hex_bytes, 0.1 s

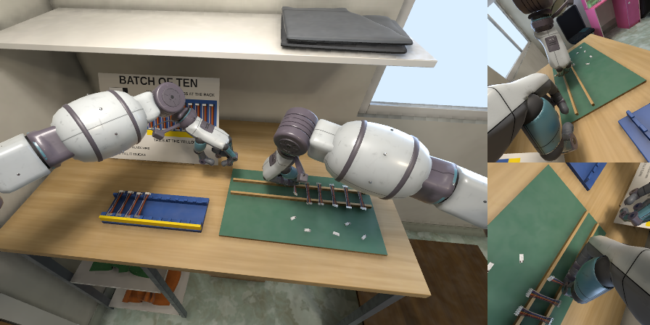R 154 572 474, 59 78 20, -80 53 27, 0, tips 22 49 153, 25 65 155, 9 56 79. L -82 553 529, 7 100 0, -99 7 11, 9, tips 24 -37 133, 26 -80 135, 9 -54 92. Base. Head 0 46. Camera 630, 0 72 70, 100 0 0

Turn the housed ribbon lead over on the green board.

800800800800800800FFF800800800800800800800800800800800800800800800ED3800800800800800800800800800800800800800800
